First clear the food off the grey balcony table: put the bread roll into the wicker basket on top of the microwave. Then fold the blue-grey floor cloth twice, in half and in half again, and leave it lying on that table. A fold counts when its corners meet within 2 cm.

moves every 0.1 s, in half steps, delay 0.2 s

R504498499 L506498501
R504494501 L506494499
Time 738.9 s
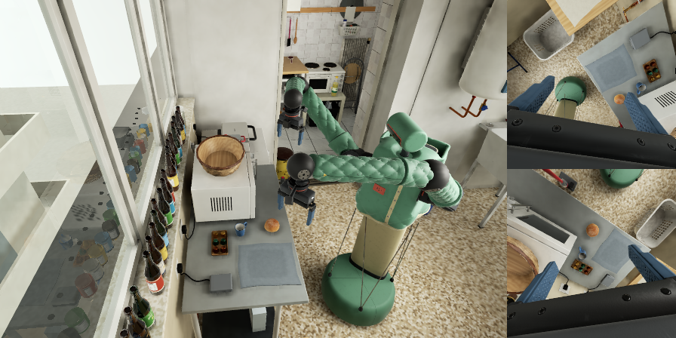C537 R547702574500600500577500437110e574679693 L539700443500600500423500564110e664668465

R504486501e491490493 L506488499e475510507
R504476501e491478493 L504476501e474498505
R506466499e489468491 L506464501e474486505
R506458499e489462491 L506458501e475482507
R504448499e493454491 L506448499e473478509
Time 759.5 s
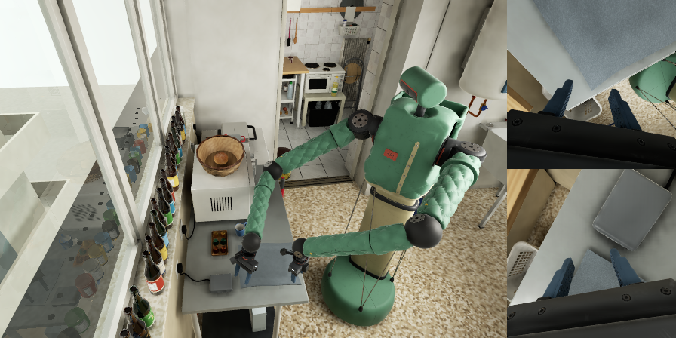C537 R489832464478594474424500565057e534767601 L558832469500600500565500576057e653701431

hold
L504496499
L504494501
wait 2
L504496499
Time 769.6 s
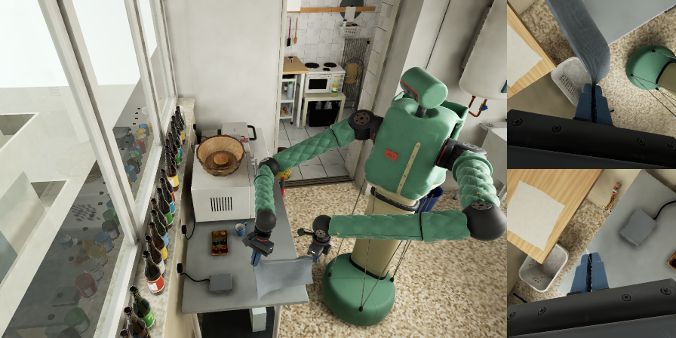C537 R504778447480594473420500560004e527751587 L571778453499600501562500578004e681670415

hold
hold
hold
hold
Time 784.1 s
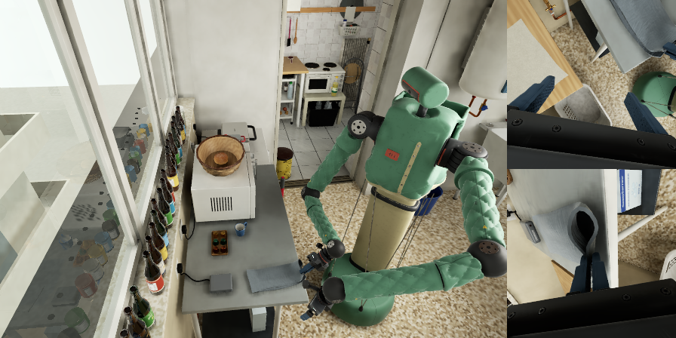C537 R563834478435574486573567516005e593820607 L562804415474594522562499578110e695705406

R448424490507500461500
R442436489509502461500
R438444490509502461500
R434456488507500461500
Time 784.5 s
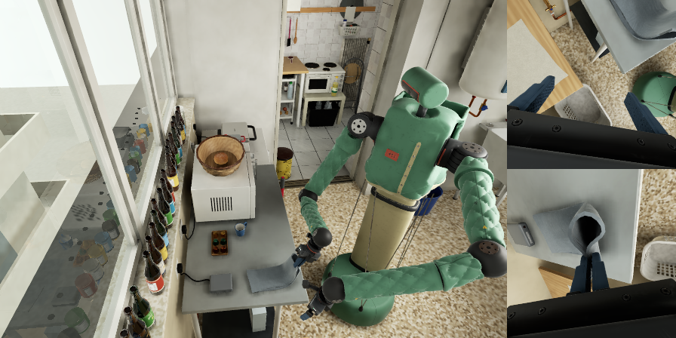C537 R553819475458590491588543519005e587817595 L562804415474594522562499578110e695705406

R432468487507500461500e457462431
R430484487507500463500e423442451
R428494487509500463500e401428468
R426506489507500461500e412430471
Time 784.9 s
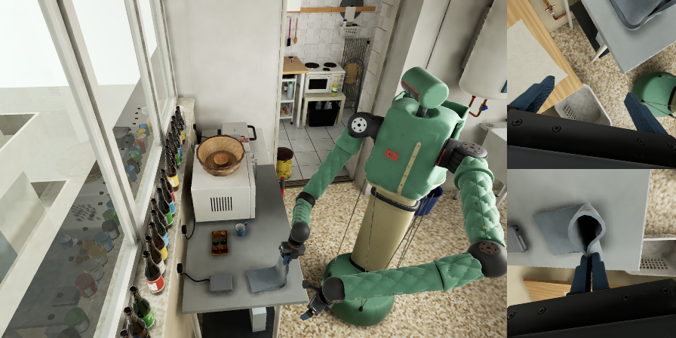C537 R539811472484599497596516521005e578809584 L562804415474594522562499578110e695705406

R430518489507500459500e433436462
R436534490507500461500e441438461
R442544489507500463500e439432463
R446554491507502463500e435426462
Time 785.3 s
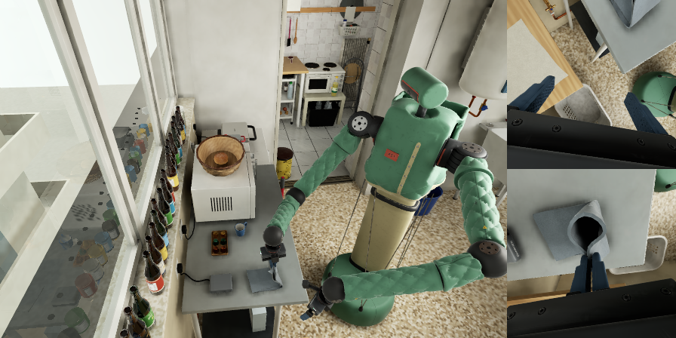C537 R523814469512599503597488521005e562796579 L562804415474594522562499578110e695704406

R455554492506502465500e442424457
R473536495503502477500e465448464
hold
R504498501 L506496501
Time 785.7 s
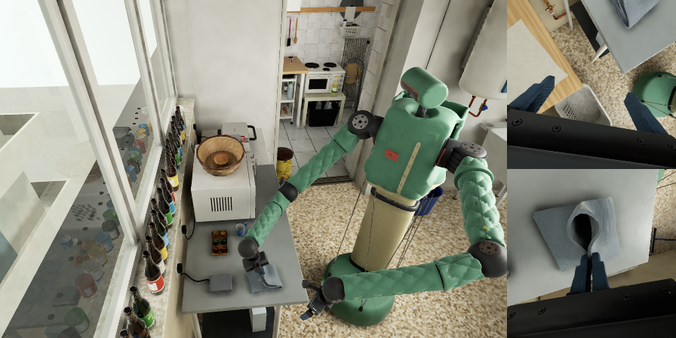C537 R512826467537593509591462519005e551784575 L562804415474594522562499578110e695704406

hold
R504496501
L502498500
R504498498
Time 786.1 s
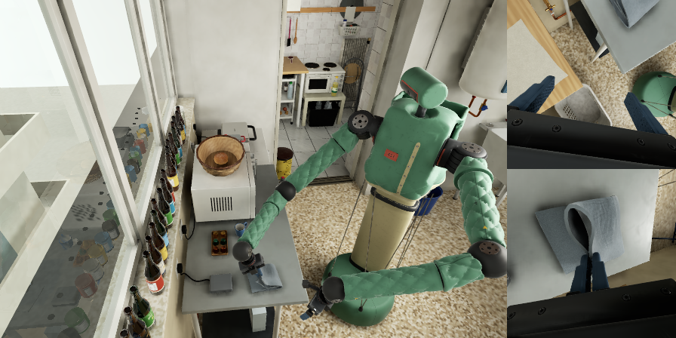C537 R512826467538592508590461519005e551784576 L562803415474594522562499578110e696704405

hold
hold
hold
R504496501
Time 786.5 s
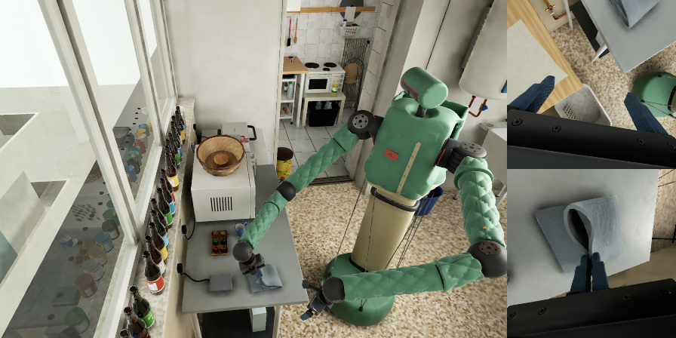C537 R512826467538592508590461519005e551784575 L562804415474594522562499578110e695704406

hold
R500506498501500494500e496482468
R491524495502500488500e488468457
R483540494504500481500e489460443
R479544495504500481500
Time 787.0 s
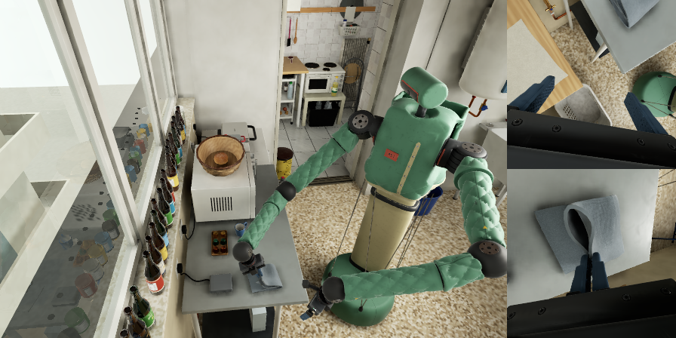C537 R512828466540591509589459519005e550782573 L562804415474594522562499578110e695704406

R485540496502500482500
R494526497502500482500
R500510500502500486500
R504500501501500492500
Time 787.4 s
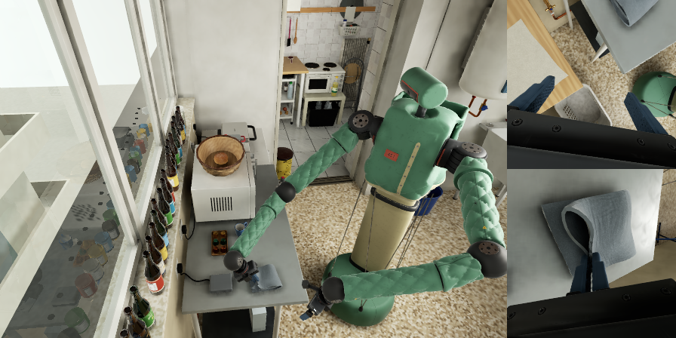C537 R508837465552585511583447518005e550778565 L561804415474594522562499578110e695704406

hold
hold
hold
hold
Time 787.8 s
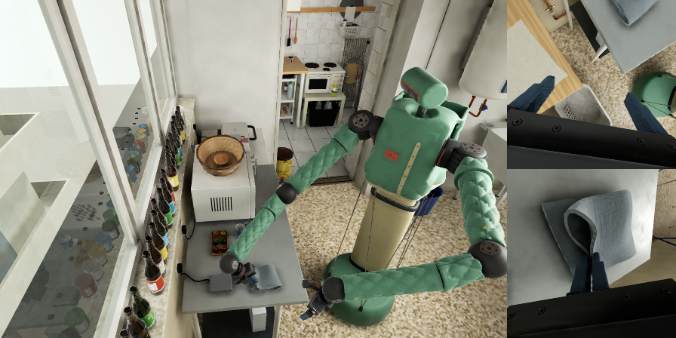C537 R507838465557582511580442517005e550777563 L562804415474594522562499578110e695704406

hold
R502496498
R499496496
R499496494
R499500494
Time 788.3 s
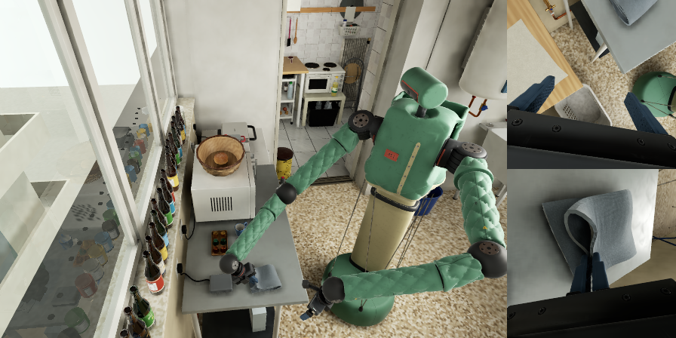C537 R507838465557582512580442517005e550776562 L562804415474594522562499578110e695704406

hold
hold
hold
hold
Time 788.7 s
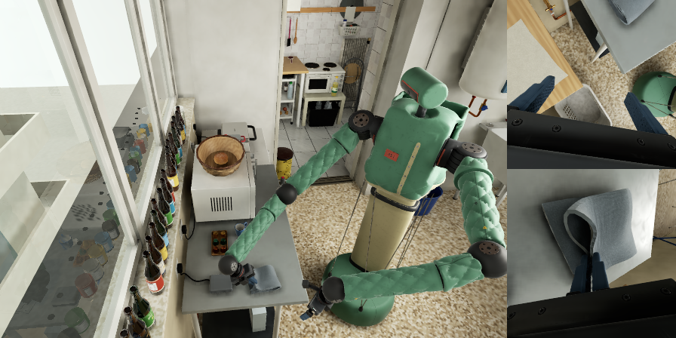C537 R506838464557582512580442517005e550775560 L562804415474594522562499578110e695704406

R504492499500500500521
R502486500
R496476499
R488464500500500502500
R478446499498500512500
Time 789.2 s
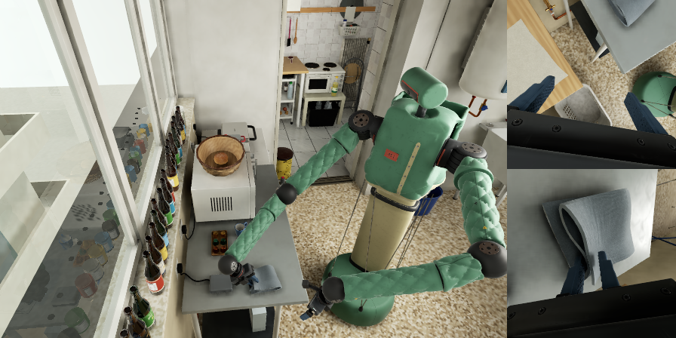C537 R506836463557581512580442517026e550775560 L562804415474594522562499578110e695705406

R478440505495500523512
R499448524494500529500e480500551
R528464543494500533500e477510588
R546480557492500535513e481520607
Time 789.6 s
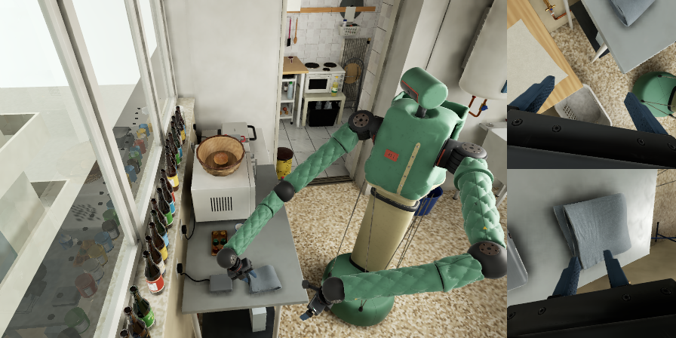C537 R502826465545589510587454519038e546774568 L562804415474594522562499578110e695704405

R556484563491500539500
R554508558491500541511
R542540543491500543500
R525566525492500535500
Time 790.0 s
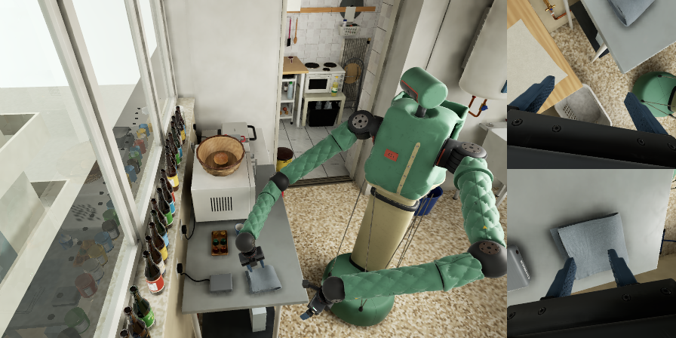C537 R511824477519598504596481521062e543779595 L562803415474594522562499578110e696704405

R509568509495500523500
R500552502497500510500
R502538500 L504498499
R502508502500500502500
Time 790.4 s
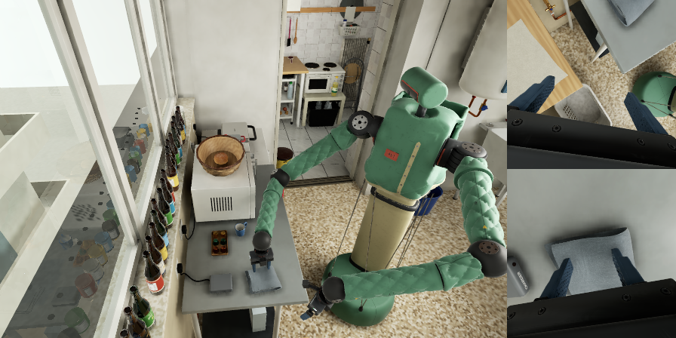C537 R514837480500600500598500521062e546784603 L562804415474594522562499578110e695705406

R502478502 L504494501
R502448502
R504426501
R504408499500500500524
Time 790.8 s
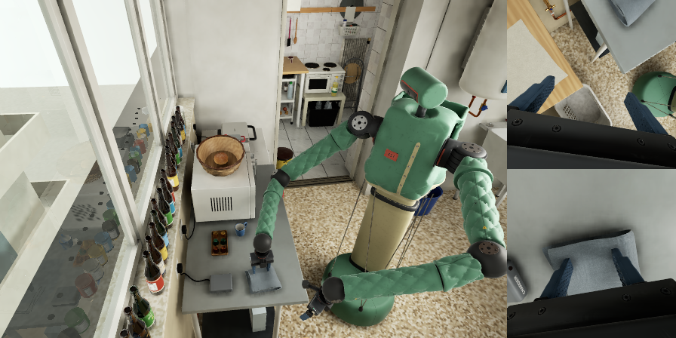C537 R514835480499600500598501521062e545783604 L562804415474594522562499578110e695705406

R504400499
R502402500500500500540
R502412500500500500540
R504440501500500500523
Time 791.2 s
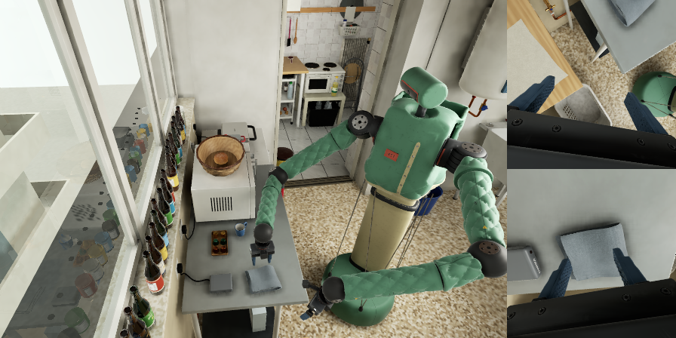C537 R514814480499600500598501521098e541778603 L562804415474594522562499578110e695705406

R504468501
hold
hold
hold
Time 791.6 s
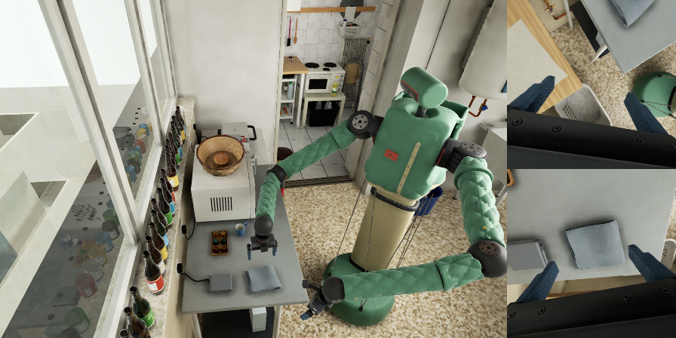C537 R514808480499600500598501521110e539776603 L562804415474594522562499578110e695705406

hold
hold
hold
hold
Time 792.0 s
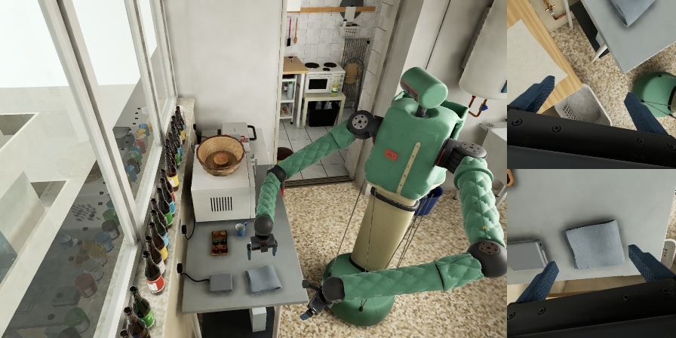C537 R514808480499600500598501521110e539776603 L562804415474594522562499578110e695705406

hold
hold
hold
hold
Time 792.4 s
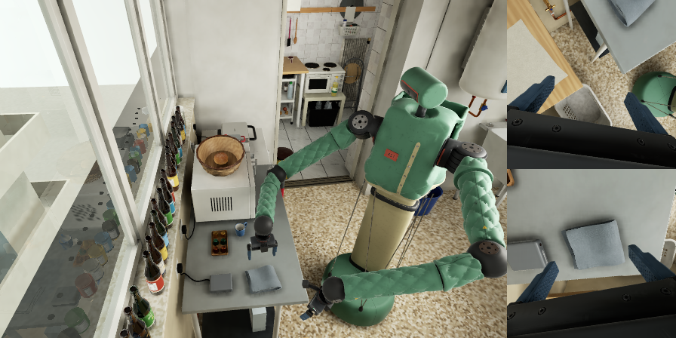C537 R514808480499600500598501521110e539776603 L562804415474594522562499578110e695705406

done
